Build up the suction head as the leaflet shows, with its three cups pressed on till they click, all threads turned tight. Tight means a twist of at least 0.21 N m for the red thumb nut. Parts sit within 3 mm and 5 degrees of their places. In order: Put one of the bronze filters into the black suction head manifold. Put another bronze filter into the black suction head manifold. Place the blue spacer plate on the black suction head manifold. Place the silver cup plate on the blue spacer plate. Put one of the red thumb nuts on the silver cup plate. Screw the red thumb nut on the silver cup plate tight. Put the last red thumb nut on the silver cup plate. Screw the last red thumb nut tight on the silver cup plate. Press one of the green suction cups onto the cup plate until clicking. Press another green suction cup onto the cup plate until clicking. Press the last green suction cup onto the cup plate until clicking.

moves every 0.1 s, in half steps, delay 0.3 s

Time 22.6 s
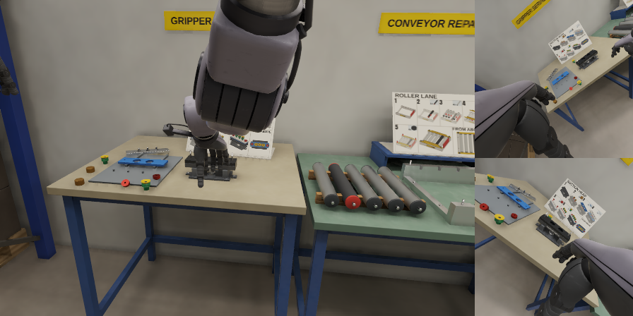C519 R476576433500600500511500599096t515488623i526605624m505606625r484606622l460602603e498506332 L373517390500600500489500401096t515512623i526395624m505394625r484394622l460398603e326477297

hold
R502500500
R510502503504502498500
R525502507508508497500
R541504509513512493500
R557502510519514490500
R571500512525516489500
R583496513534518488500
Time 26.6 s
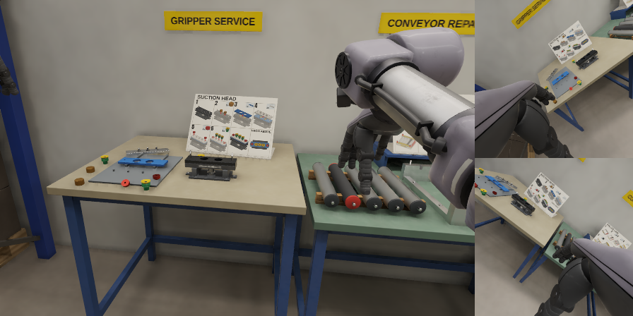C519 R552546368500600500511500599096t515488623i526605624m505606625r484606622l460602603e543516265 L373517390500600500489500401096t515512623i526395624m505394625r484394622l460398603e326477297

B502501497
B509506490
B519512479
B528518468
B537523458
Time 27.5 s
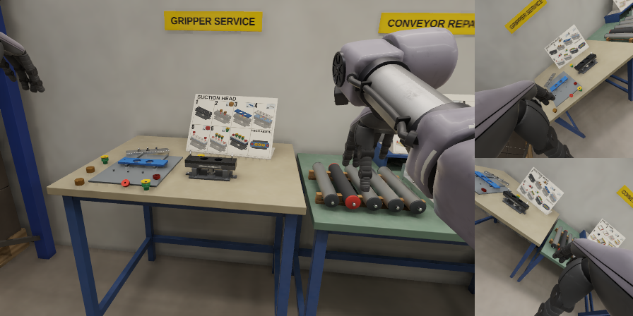C519 R555547371500600500521500598096t515488623i526605624m505606625r484606622l460602603e533516271 L379517413500600500478500402096t515512623i526395624m505394625r484394622l460398603e322477331

B558534434
B556533438
B552531441
B548528446
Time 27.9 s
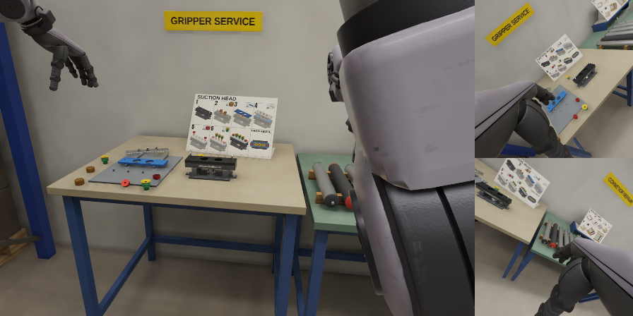C519 R560546378500600501539500592096t515488623i526605624m505606625r484606622l460602603e520516283 L395517451499600500461500408096t515512623i526395624m505394625r484394622l460398603e323477382

B540524455
B531519464
B522514473
B513508485
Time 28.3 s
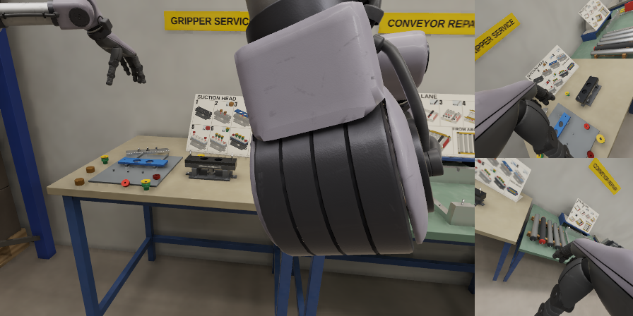C519 R566546383500600501554500584096t515488623i526605624m505606625r484606622l460602603e511516295 L416517483499600500445500416096t515512623i526395624m505394625r484394622l460398603e333477424

hold
hold
hold
hold
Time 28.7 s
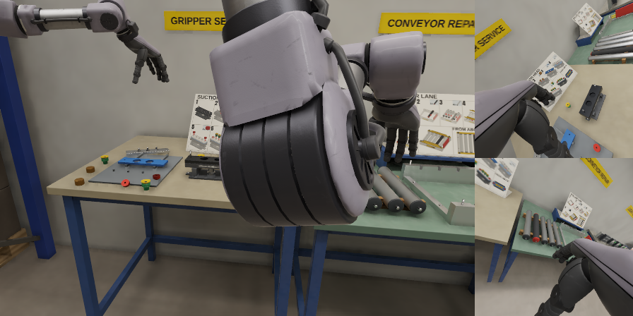C519 R568546384500600501560500580096t515488623i526605624m505606625r484606622l460602603e508516299 L426517494500600500440500420096t515512623i526395624m505394625r484394622l460398603e337477437

hold
hold
R500502500 L500502500
R500514500e500514500 L500512500e500512500
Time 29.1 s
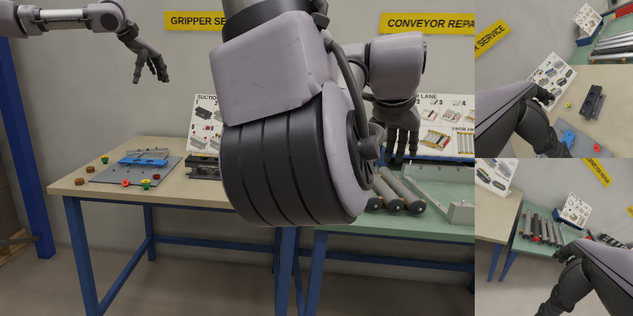C519 R568546383500600500560500580096t515488623i526605624m505606625r484606622l460602603e508516299 L425517493500600500440500420096t515512623i526395624m505394625r484394622l460398603e337477437

R500530500e500530500 L500530500e499526503
R500544500e500542500 L500544500e505552496
R500550500e496544502 L500552500e513576485
R500550500e496544502 L502552499e511572486
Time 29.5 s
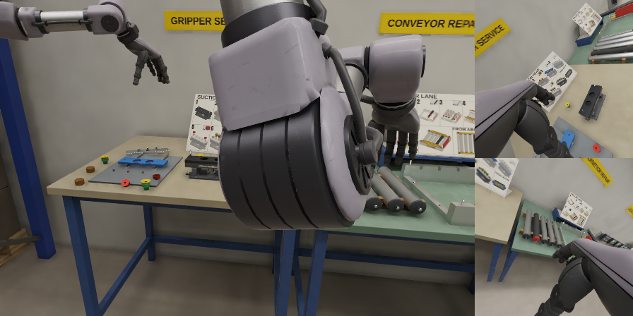C519 R568550384500600500560500580096t515488623i526605624m505606625r484606622l460602603e508519299 L425520493500600500440500420096t515512623i526395624m505394625r484394622l460398603e337480437

R499544498e498542501 L500544500e503550497
R500540500e502540499 L501536502e499536503
R500542500e500542500 L500540500e500540500
R500536500e502540499 L500536500e496530506
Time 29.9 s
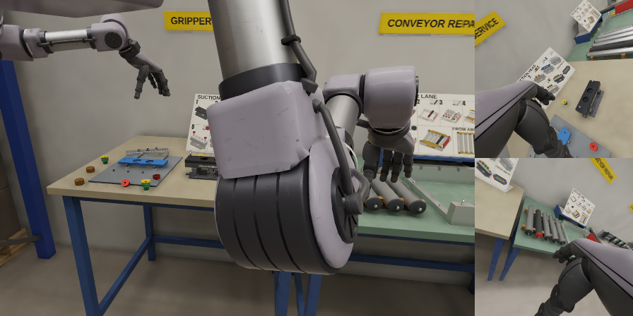C519 R568560383500600500560500580096t515488623i526605624m505606625r484606622l460602603e507528299 L425531493500600500440500420096t515512623i526395624m505394625r484394622l460398603e339494435

R500524500e506536499 L500524500e486500517
hold
hold
hold
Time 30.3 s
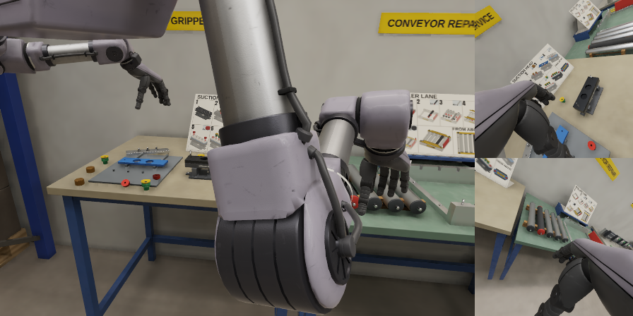C519 R568567383500600500560500580096t515488623i526605624m505606625r484606622l460602603e507535299 L425538493500600500440500420096t515512623i526395624m505394625r484394622l460398603e338500435

hold
hold
E506502
E526507
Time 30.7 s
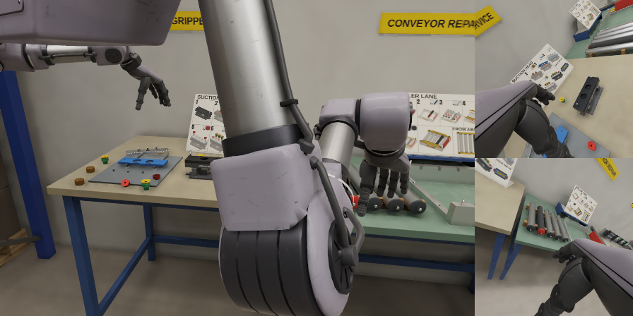C519 R568567384500600500560500580096t515488623i526605624m505606625r484606622l460602603e508537299 L425538493500600500440500420096t515512623i526395624m505394625r484394622l460398603e337498437

E557515
E591524
E619532
E636536
E641538
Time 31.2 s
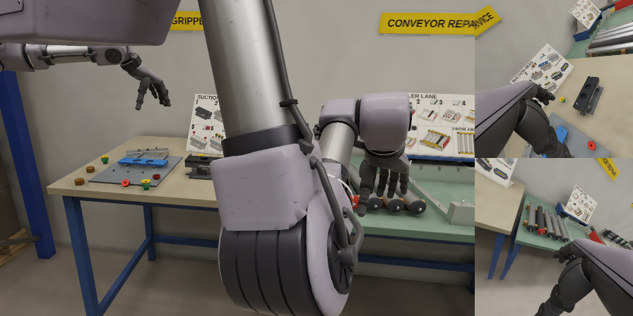C519 R568567384500600500560500580096t515488623i526605624m505606625r484606622l460602603e508537299 L425538493500600500440500420096t515512623i526395624m505394625r484394622l460398603e337498437

E634536
E613530
E581521
hold
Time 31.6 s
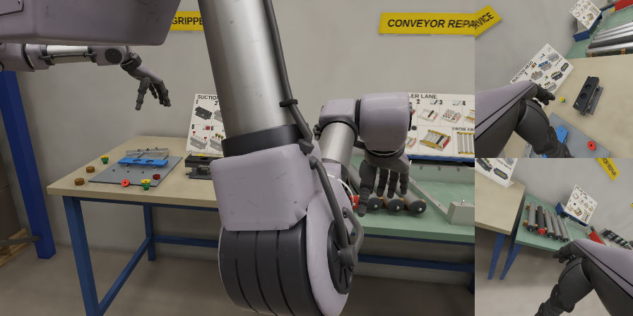C519 R568568384500600500560500580096t515488623i526605624m505606625r484606622l460602603e508537299 L425538493500600500440500420096t515512623i526395624m505394625r484394622l460398603e337498437

hold
hold
hold
hold
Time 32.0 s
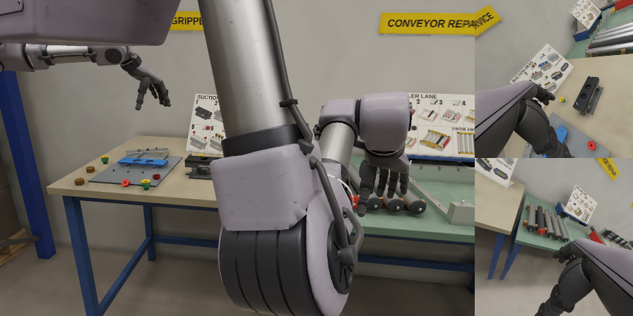C519 R568568384500600500560500580096t515488623i526605624m505606625r484606622l460602603e508537299 L425538493500600500440500420096t515512623i526395624m505394625r484394622l460398603e337498437

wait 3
Lr500505501
Lr502528499l503515506
Lr505559477l510546501
Lr504558451l513562477
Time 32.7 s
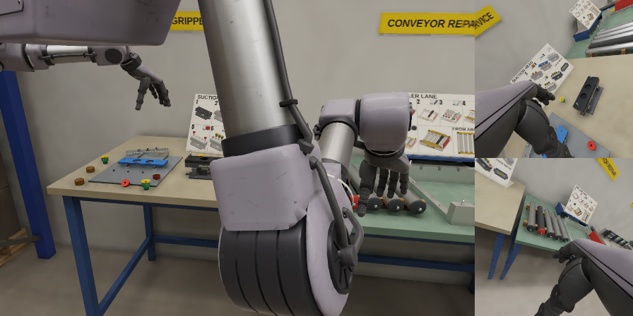C519 R568568384500600500560500580096t515488623i526605624m505606625r484606622l460602603e508537299 L425538493500600500440500420096t515512623i526395624m505394625r484394622l460398603e337498437

Lr502534448l509546453
Lr500508467
Lr500500489
Lr500500497l500500495
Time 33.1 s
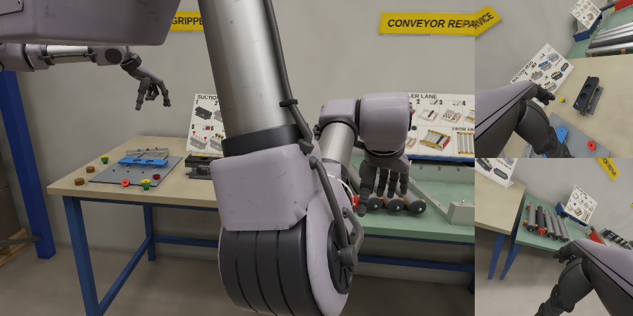C519 R568568384500600500560500580096t515488623i526605624m505606625r484606622l460602603e508537299 L425538493500600500440500420096t515512623i526395624m505394625r489458587l472456594e337498437

L496504499500496500500t500497501i500502501m500503500l500499496
L487510498500488500500t500494501i499506501m500506500
L471520496500474500500t500491501i499509501m500509500
L450536493500456500500t500490500i499510500m500510500e473458490
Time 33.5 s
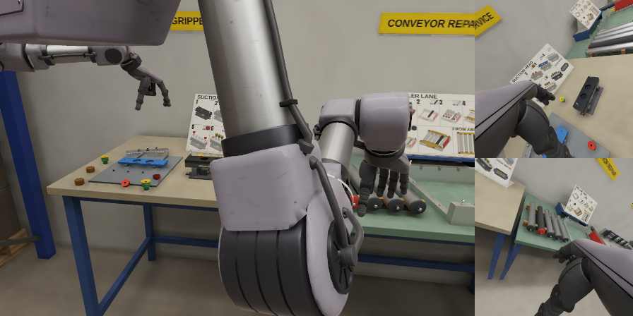C519 R568567384500600500560500580096t515488623i526605624m505606625r484606622l460602603e508537299 L425538493500600500441500419096t515512623i526395625m505394625r489460566l473463562e337498437

L430552490500442500500t500490500i499510500m500511500e474482471
L415564487500430500500t500490500i499510500m500511500e485530439
L407568484500428500500t500489500i499510500m500511500e497560423
L402572485500428500500t500489500i499510500m500511500
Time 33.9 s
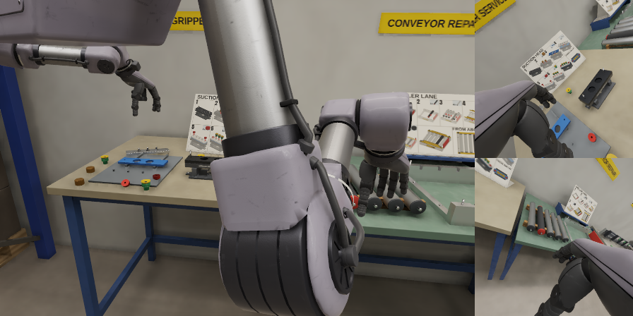C519 R568568384500600500560500580096t515488623i526605624m505606625r484606622l460602603e508537299 L415546492500600500468500405077t515500624i525408626m505406625r489460566l473462559e332492434

L402570485499432502500t500488500i499511500m500511500
L401572486499434502500t500493500i500503500m500503500r500500499
L405570484500442500500t500502500i500501500m500501500r500499500
L404570486502448501500t500501500i500502500m500502500r500499500
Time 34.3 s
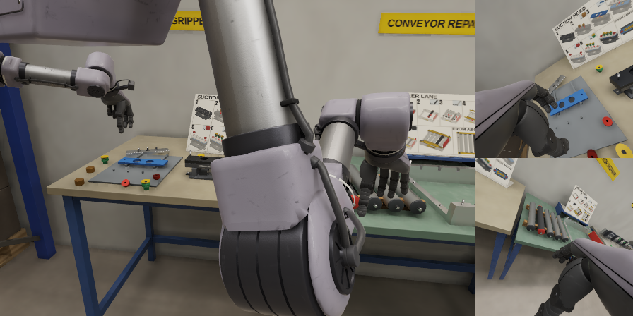C519 R568568384500600500560500580096t515488623i526605624m505606625r484606622l460602603e508537299 L395560489500600500520500402051t515487624i523421626m505420625r489460566l473462559e331502419

L401570486500452503500i500501500m500501500r500500501
L406572485499460502500t501484498i499508499m500507499r500500498l500500499
L411574486500466500500t500499500i500501500m500501500r500501500l500501500
L427570488500474500500t500499500m500501500l500500501
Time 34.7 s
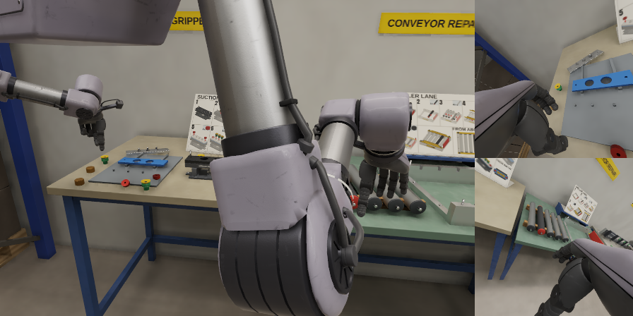C519 R568568384500600500560500580096t515488623i526605624m505606625r484606622l460602603e508537299 L374576486500600500556500417047t515485624i523423626m505423625r489459566l473462559e329503412

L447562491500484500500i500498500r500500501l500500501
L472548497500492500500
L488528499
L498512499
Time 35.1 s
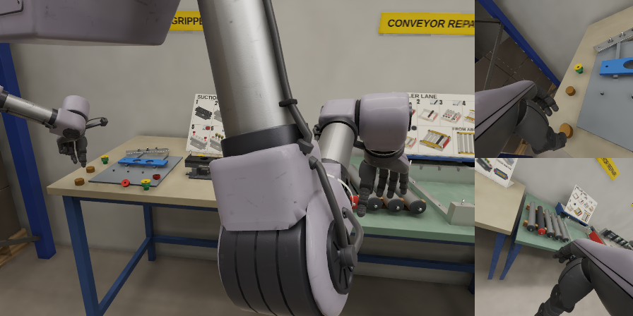C519 R568568383500600500560500580096t515488623i526605624m505606625r484606622l460602603e508537299 L358591483501600500571500430041t515481624i523425626m505425625r489460566l473463560e331507406

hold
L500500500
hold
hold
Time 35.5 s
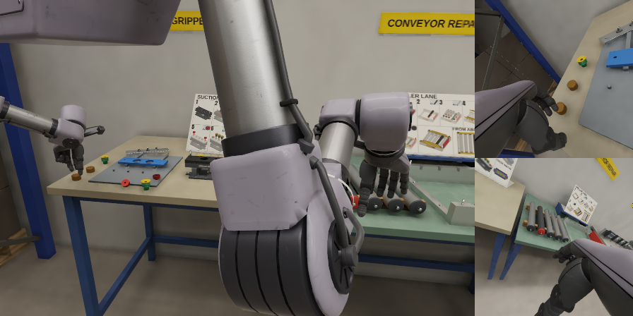C519 R568568384500600500560500580096t515488623i526605624m505606625r484606622l460602603e508537299 L357594483500600500572500431041t515481624i523425625m505425625r489460566l473463560e333510404

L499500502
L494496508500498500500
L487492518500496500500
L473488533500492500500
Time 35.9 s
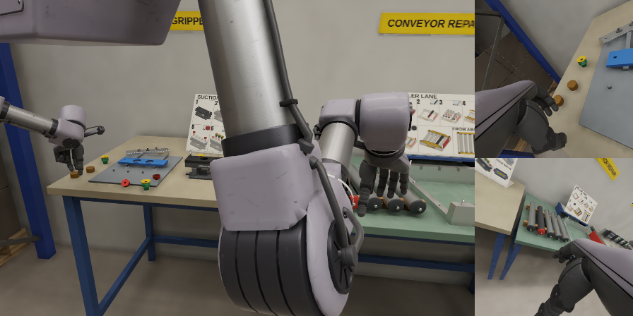C519 R568568384500600500560500580096t515488623i526605624m505606625r484606622l460602603e508537299 L357595483500600500572500431041t515481624i523425625m505425625r489460566l473463560e333510404

L464486545500488500500
L456494552499486502500
L459504549502488501500
L473514533502490501500
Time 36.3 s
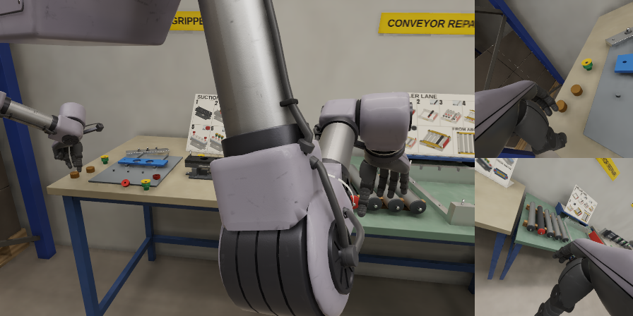C519 R568568383500600500560500580096t515488623i526605624m505606625r484606622l460602603e508537299 L353593488500600500575500434041t515481624i523425625m505425625r489460566l473463560e332508408

L488516513
L498512503500498500500
hold
hold
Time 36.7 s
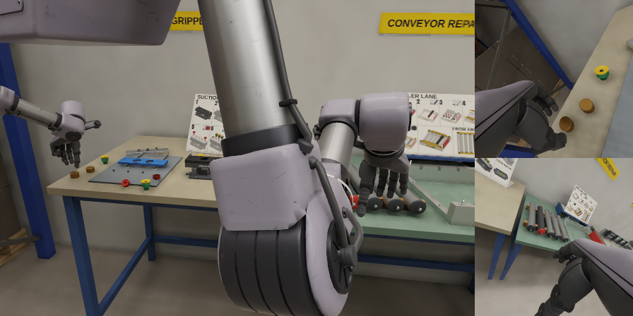C519 R568568384500600500560500580096t515488623i526605624m505606625r484606622l460602603e508537299 L346595497500600500580500440041t515481624i523425625m505425625r489460566l473463560e334509415

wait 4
L500502497
hold
L500500500
hold
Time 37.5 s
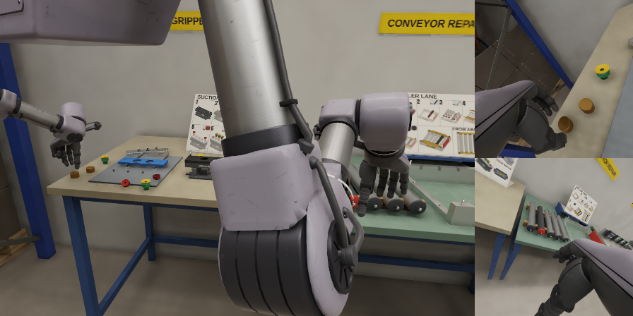C519 R568568384500600500560500580096t515488623i526605624m505606625r484606622l460602603e508537299 L345595497500600500580500441041t515481624i523425625m505425625r489460566l473463560e335510414

hold
L496506505
L492516511
L493528510
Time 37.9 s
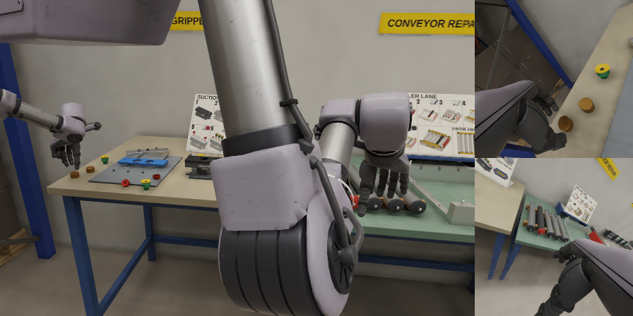C519 R568568384500600500560500580096t515488623i526605624m505606625r484606622l460602603e508537299 L345595497500600500580500441041t515481624i523425625m505425625r489460566l473463560e335510414

L496536505t500498500i500501500m500501500
L499536502t500495500i500505500m500505500
L500528500
L500514500t500496500i500505500m500505500
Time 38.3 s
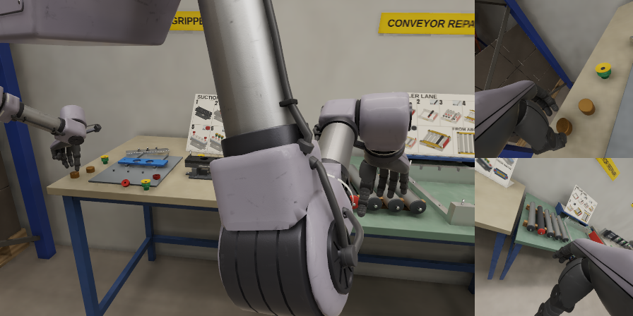C519 R568568384500600500560500580096t515488623i526605624m505606625r484606622l460602603e508537299 L344598498500600500580500441041t515481624i523425625m505425625r489460566l473463560e338513414

L500504500t500497500i500505500m500505500
Lt500497500i500505500m500505500
Lt500497500i500505500m500505500
Lt500501500i500501500m500505500
